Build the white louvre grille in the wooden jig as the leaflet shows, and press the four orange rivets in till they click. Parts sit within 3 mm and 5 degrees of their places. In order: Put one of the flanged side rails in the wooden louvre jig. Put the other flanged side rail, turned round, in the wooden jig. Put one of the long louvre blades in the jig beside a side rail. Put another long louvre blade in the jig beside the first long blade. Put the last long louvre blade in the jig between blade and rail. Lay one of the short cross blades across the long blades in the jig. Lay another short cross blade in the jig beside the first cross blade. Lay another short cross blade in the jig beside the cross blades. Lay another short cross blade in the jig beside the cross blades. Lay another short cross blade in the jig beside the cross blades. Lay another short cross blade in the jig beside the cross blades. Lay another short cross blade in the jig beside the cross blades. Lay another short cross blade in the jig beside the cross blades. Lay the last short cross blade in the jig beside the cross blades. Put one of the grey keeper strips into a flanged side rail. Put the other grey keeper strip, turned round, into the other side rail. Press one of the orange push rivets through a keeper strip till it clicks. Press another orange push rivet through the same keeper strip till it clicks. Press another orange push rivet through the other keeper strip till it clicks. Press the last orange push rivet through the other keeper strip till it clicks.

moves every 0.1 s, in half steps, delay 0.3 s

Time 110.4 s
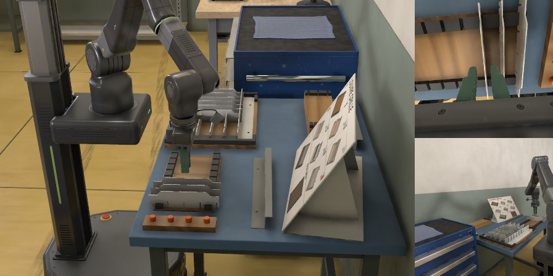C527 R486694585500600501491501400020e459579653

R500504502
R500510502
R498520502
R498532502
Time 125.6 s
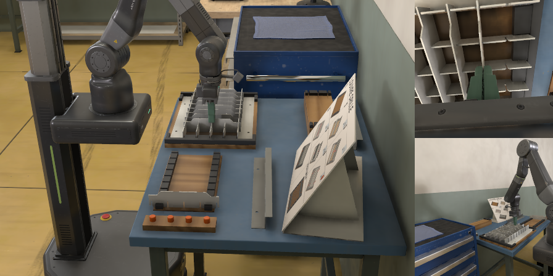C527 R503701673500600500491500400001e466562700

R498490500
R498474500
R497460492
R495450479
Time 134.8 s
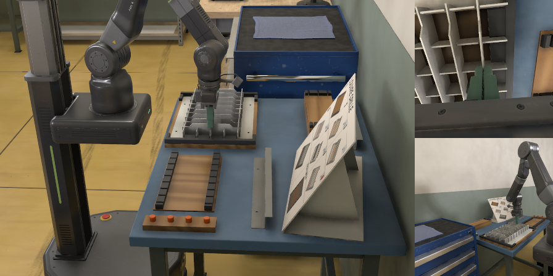C527 R502701663500600500491500400001e466563695

R500490502
R500476500
R501460494498504500500
R507450483498510500500
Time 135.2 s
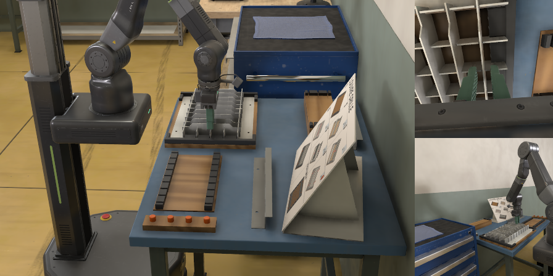C527 R502701663500600500491500400020e466563695

R520452460500524500516
R536466432500544500500
R549482408500558500500
R559492394500568500500
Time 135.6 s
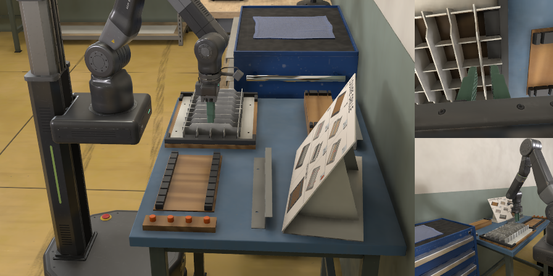C527 R503694662500600499488499401020e461560696

R562498387500572500500
R561500385500572500500
R560504388498572498500
R560506388498574498500
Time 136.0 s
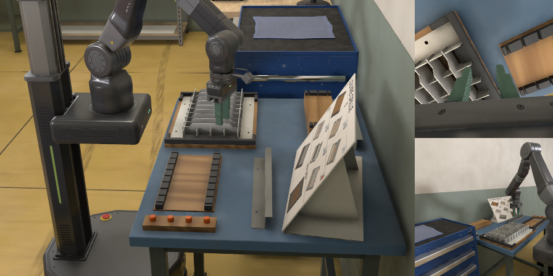C527 R513689643500600500450500413036e465564688

R560510388498572500500
R560514388498572500500
R553522399498566498500
R544532418500554498500
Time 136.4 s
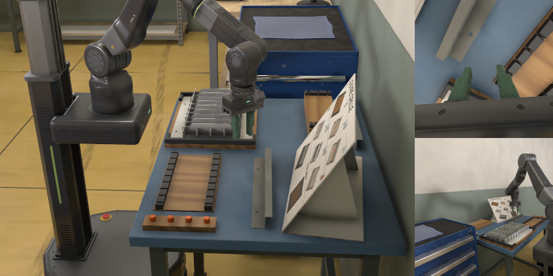C527 R527689619500600500412500452036e476576673

R530538443500538498500
R516538471498520498500
R505526491498508498500
R500510500
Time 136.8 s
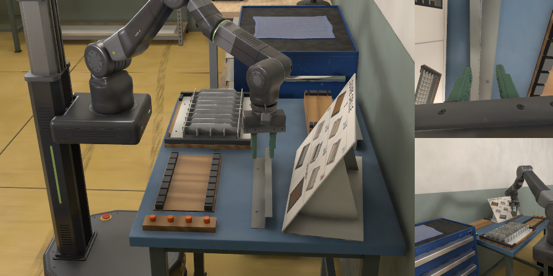C527 R539695597499600501400499499036e486593660

hold
hold
hold
hold
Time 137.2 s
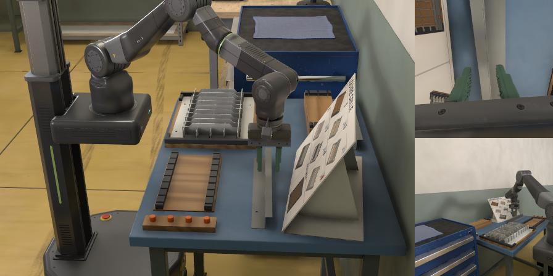C527 R541701593500600500400500509036e488599656

hold
R499498504
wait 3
R498504502
R500512502
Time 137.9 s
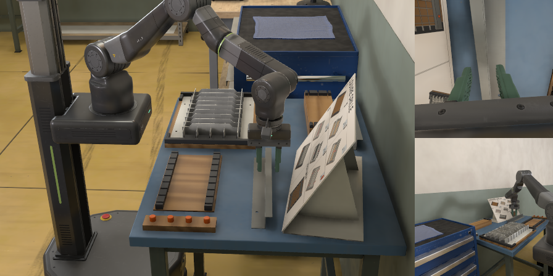C527 R541701593500600500400500508036e488599656

R500526502
R498534502
R498530502
R498518502500500500464
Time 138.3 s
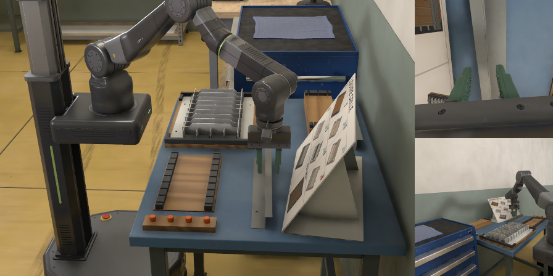C527 R542703593500600500400500508036e489600656

R498508502
hold
hold
hold
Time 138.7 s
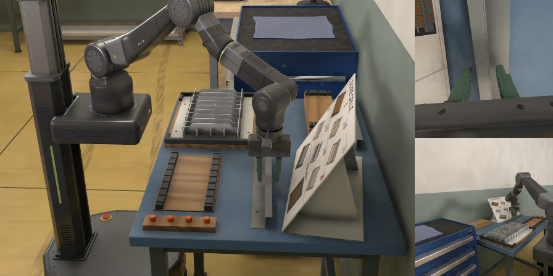C527 R541709593500600500400500508036e490603655

hold
R498496502
R498490502
R499480504
R494460511
R486444526
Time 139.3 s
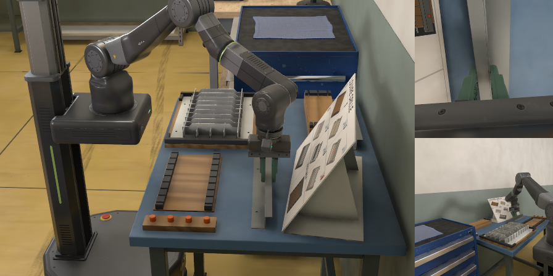C527 R541709593500600500400500508017e490603655

R471438559
R457440592
R448448611
R445460616502502502500
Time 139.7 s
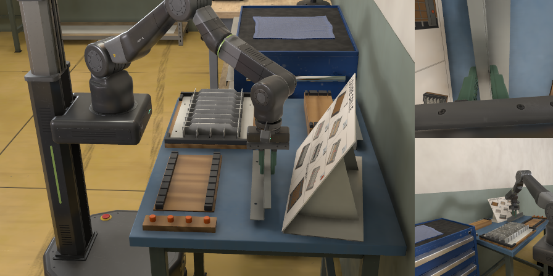C527 R540702596500600500400500508017e488597658

R443470618502502502500
R441474618
R440478621
R442482620498500500500
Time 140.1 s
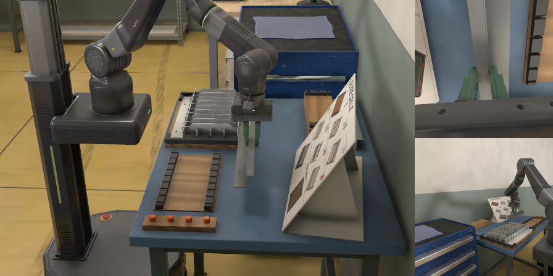C527 R530691617500600500400500509017e478579672

R441484618
R439484619
R439486619500500502500
R439488619498498502500
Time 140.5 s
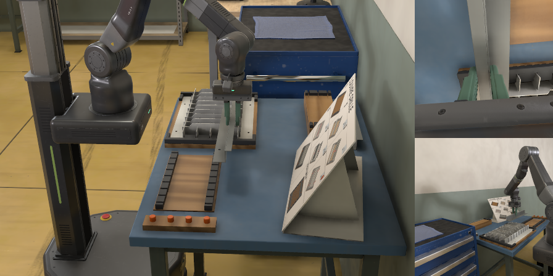C527 R517687642500600500400500509017e467565687

R439490619498498500500
R439494619
R439498619500500500500
R441502616
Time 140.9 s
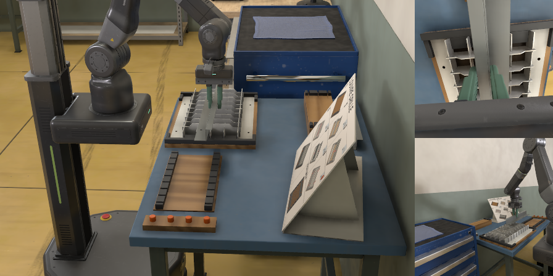C527 R504685667500600498400500509017e453556702

R446514607498500500500
R453528590
R470536557
R488536526
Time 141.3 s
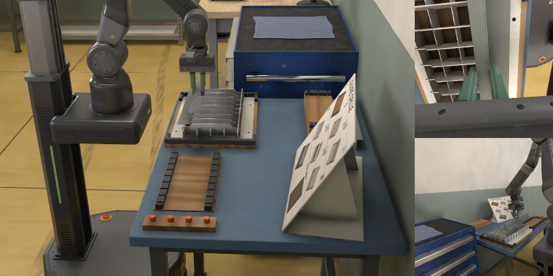C527 R491684692500600497400500509017e439552713

R499522508
hold
hold
hold
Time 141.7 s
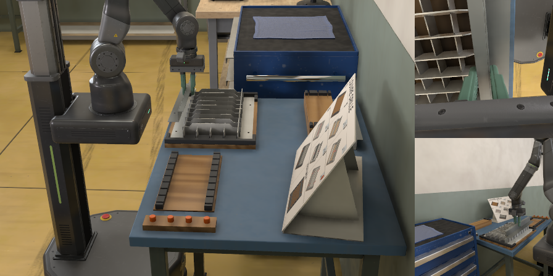C527 R484691705500600496400500508017e440552717

R500500500
hold
R498504500500500502500
R498510500501500504500
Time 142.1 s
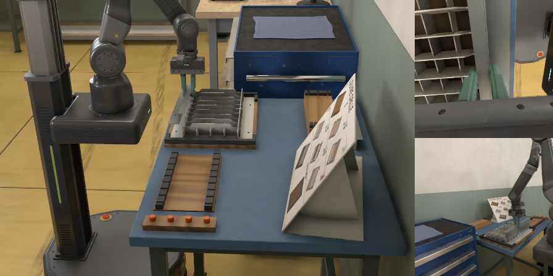C527 R484692706500600496400500508017e441552717

R500520500503500504500
R500532500
R500534500
R498528500
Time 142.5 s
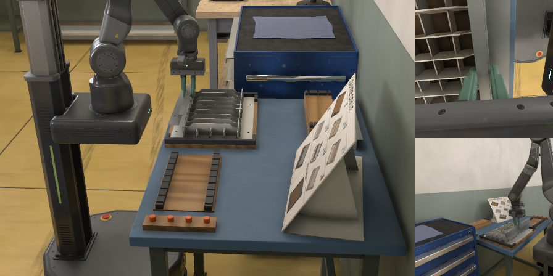C527 R484693706499600497400499509017e443553718

R498516502
R501508504
R501506504
R500510502502500500500
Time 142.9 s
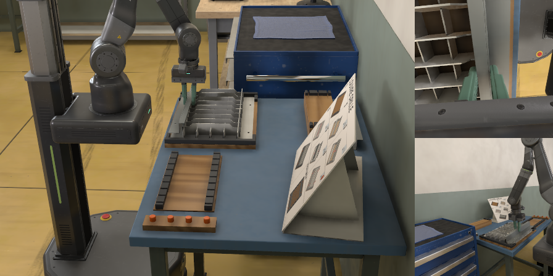C527 R484700706498600498400498508017e453556719

R498514502504500499500
R498514500504500499500
R498510500
R498504500502500500500
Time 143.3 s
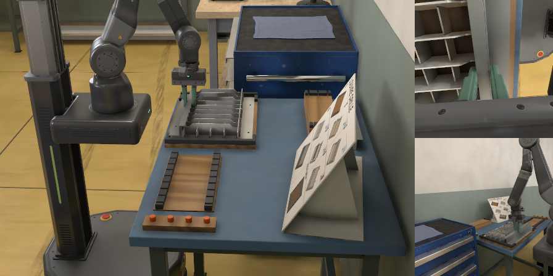C527 R484703706498600498400498508017e456557719

hold
hold
hold
R498500500500500500519
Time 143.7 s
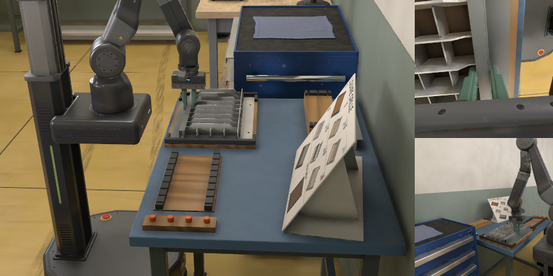C527 R484705706498600501400498508017e459558719

hold
hold
hold
hold
hold
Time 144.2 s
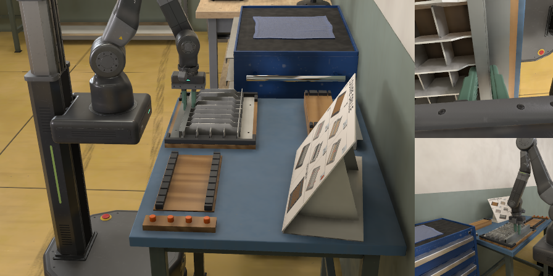C527 R484705706498600500400498508017e460558719

R500492500
R500480500
R498468500
R498458500
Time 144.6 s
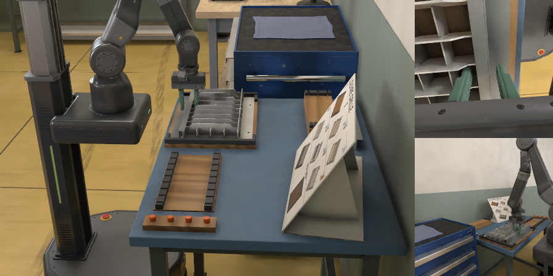C527 R484705706498600501400498508036e460558719

R510448497
R531440493500500498500
R563446488499500496500
R598462481499500494500
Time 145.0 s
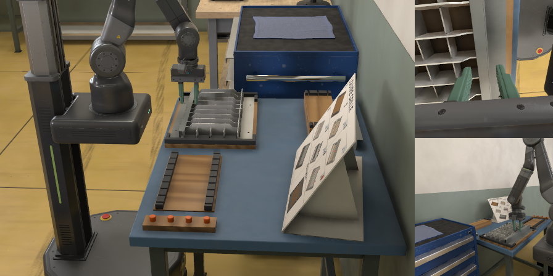C527 R484697706498600501400498508036e451555718

R624480477499500494500
R632490476499500492500
R632494476499500492500
R632498476499502492500
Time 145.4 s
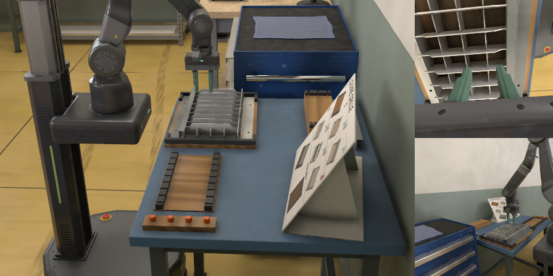C527 R500687703502600500400502508036e445553716

R632500476498502490500
R632502476498500490500
R632502476498500490500
R632504476498500490500
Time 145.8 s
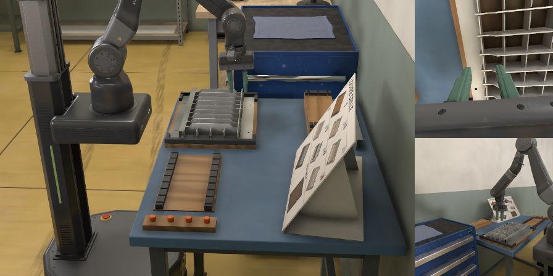C527 R529686698507600500401507509036e462559714

R630504476498500490500
R630506476498502490500
R632508476498502490500
R632510476498500490500
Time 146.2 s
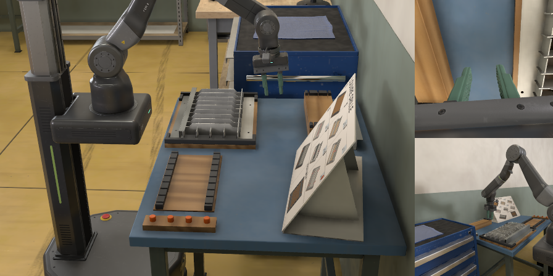C527 R558687693513599499401513509036e479569712

R630512476498500490500
R630514476498500490500
R624524479498500490500
R616536480498500490500
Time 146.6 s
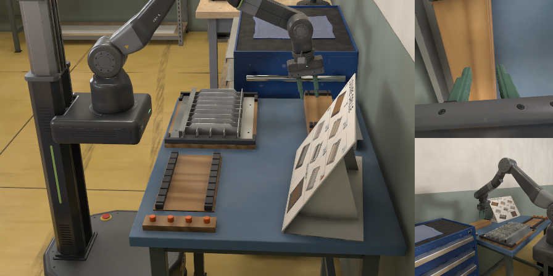C527 R587689689518598498402519509036e496583710

R591542484
R553540492
R522528499499500496500
hold
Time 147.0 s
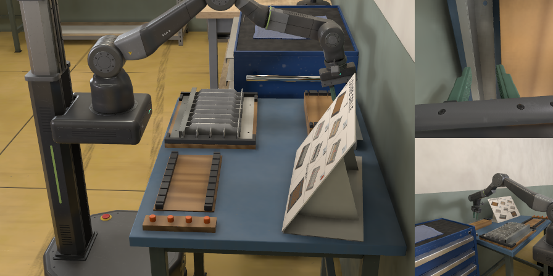C527 R613696684524597497403524510036e512605708

hold
R500498500
hold
hold
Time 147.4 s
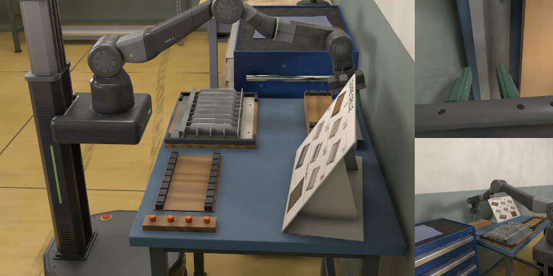C527 R617701683525597497404525510036e517616707

hold
hold
hold
R496498499
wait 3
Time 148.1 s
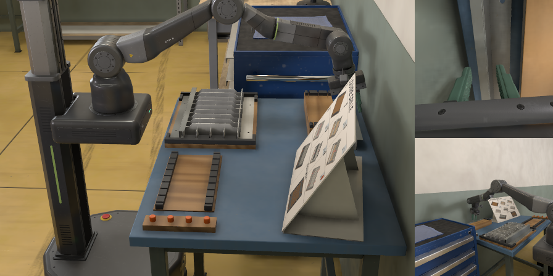C527 R618701683525597497404525509036e517616707

R500504500
R502514502500502498500
R506526501
R508532499
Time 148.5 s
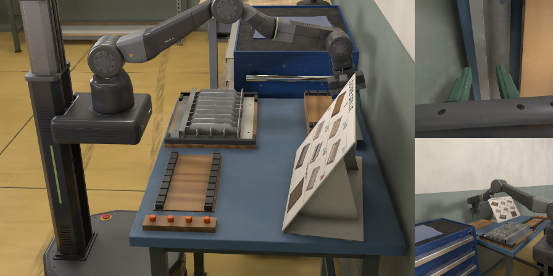C527 R617701683525597497404526509036e517616707

R506530499
R504518499502500498464
R500508500
R498500500500500500500
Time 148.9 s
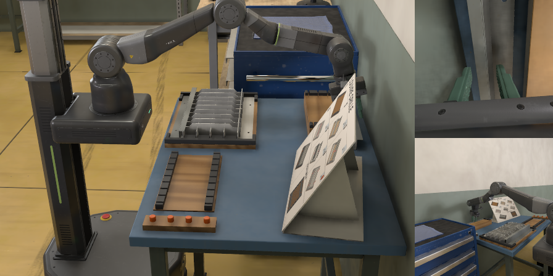C527 R619707683526597497404526510036e518620707

R498498500
hold
hold
R500510500
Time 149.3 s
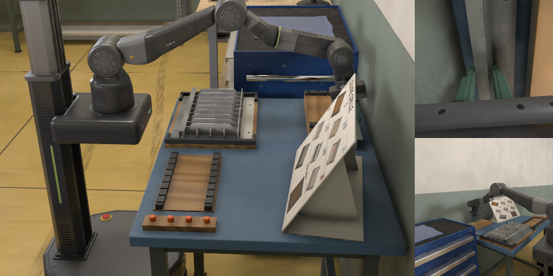C527 R620709683526596497404527510022e519621707

R500500500
R500484500500498498500
R500454502500496498500
R493422505500494500500
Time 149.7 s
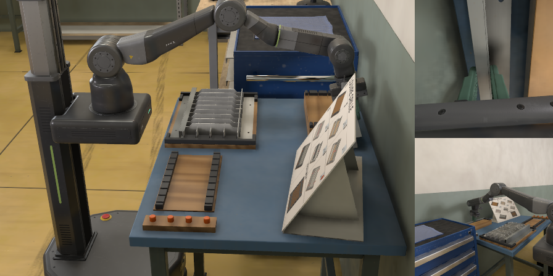C527 R619707683525597497404525510018e519622707

R481400509500486502500
R470394513499474504500
R450408514495458505500
R430432517489444506500
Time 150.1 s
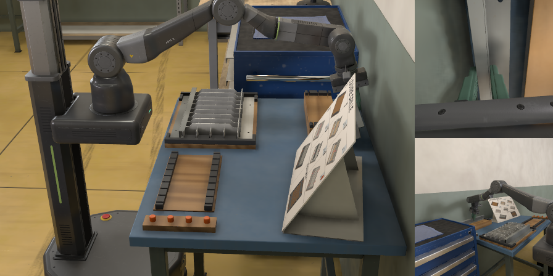C527 R619696684526597498404526507017e517617707

R418456519485434506500
R412472520485428508500
R412484518485426508500
R415490515485426508500
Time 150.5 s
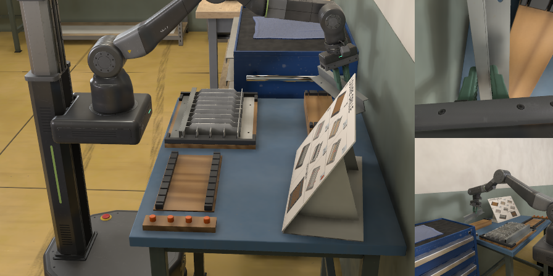C527 R607679687523597500407522472017e508599708

R419494514485426508500
R423494514487426508500
R424496516487426508500
R424498516487426508500
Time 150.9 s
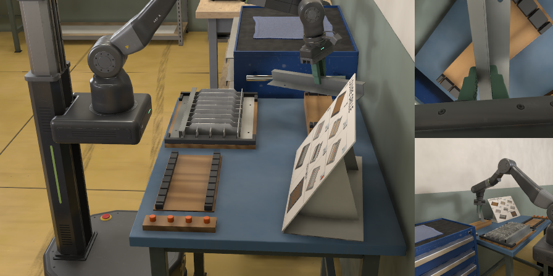C527 R589676690518598500436512424017e496584710

R424500516489426508500
R424502516491426507500
R425504515491426507500
R425506515491426507500
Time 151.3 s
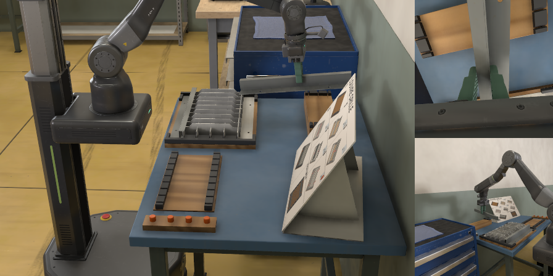C527 R573676693513599499486501401017e487575712

R425508515491424509500
R424508516493424509500
R424512516495426509500
R423514514495426509500
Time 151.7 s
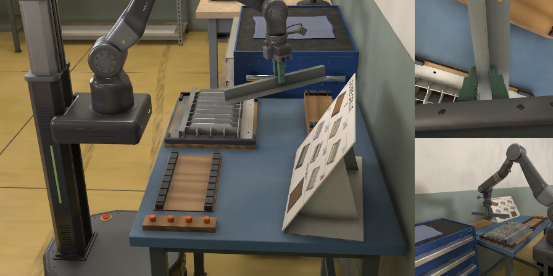C527 R557677696509600498541495409017e478568713

R425518513495424509500
R427524515497426509500
R433534514499434508500
R445542510499446506500
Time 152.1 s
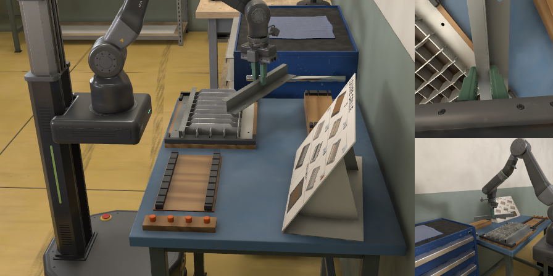C527 R541680699504600497584495446017e470563715

R464542505499466504500
R482534503500486502500
R494518499500496500500
R496504499
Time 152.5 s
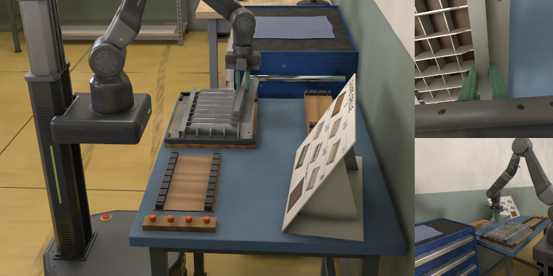C527 R528689702500600497599500488017e467562716

hold
hold
R500504498495500497500
R499512496493500493500
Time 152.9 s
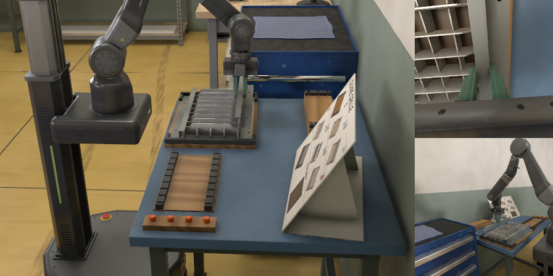C527 R527692702499600497600500492017e469563717

R498524498
R498532500
R498530500
R498522500
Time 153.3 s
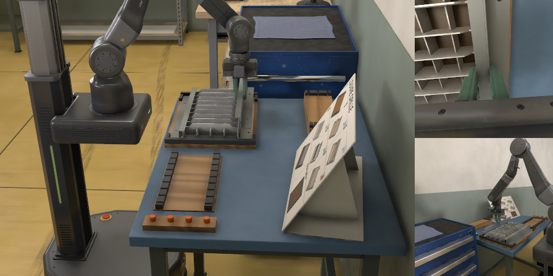C527 R527694701502600494600497492017e470563717

R498512502
R497506505
R499506504502500500500
R498512500504500499500
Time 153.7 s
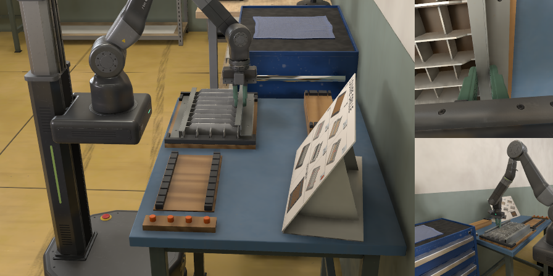C527 R527701702502600494600497492017e474566718

R500514498504500499500
R502512498504500499500
hold
hold
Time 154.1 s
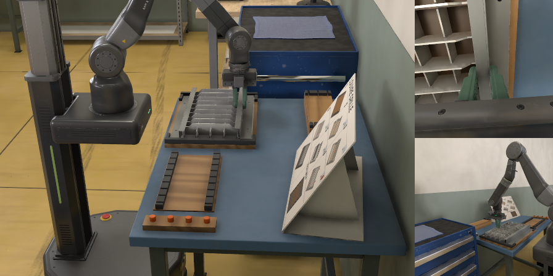C527 R527703702502600496600497492017e476567718

hold
hold
R498500500500500500519
hold
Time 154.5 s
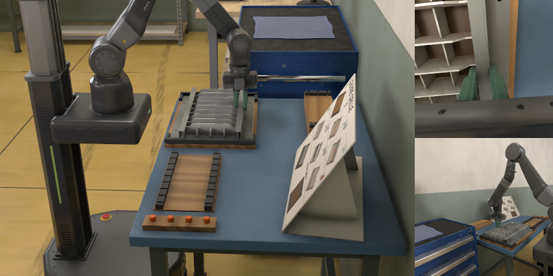C527 R528704702502600497600497492017e478568717

hold
hold
R498496498
R498486498
R498472500
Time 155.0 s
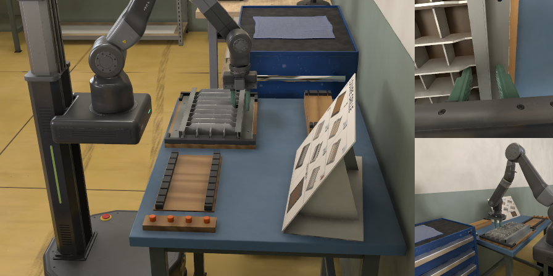C527 R528704702502600497600497492036e478568717

R496460503
R496452499
R489446483500504500500
R482444464500512500496
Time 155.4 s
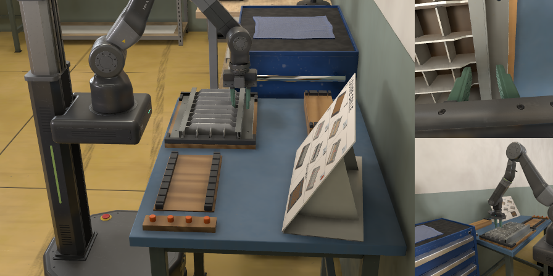C527 R528702702502600497600497492036e476567717

R469454432502522500500
R457470403502528500500
R451482388502532500500
R450488386500534500500
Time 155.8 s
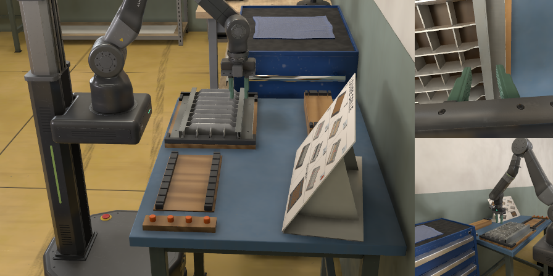C527 R526691698502600497599497488036e466561715

R450492384500534500500
R450496384500534500500
R450498384500536500500
R450500384500536500500
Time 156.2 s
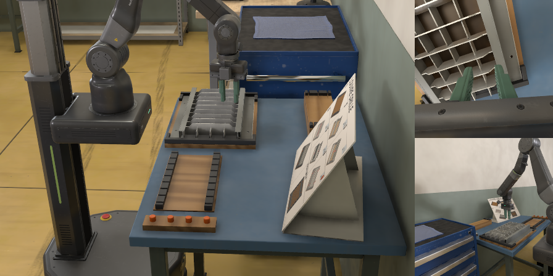C527 R517686676502600498594497465032e460559705

R450500384500534500500
R450502384500534502500
R450504384498536502500
R452504382498536502500
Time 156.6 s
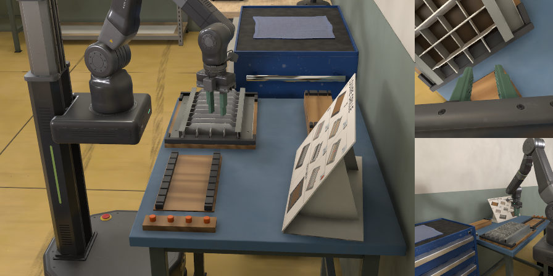C527 R506685651503600499582497442032e457559693

R452504384500534500500
R450504384500534500500
R450504384498534500500
R450504384500534502500
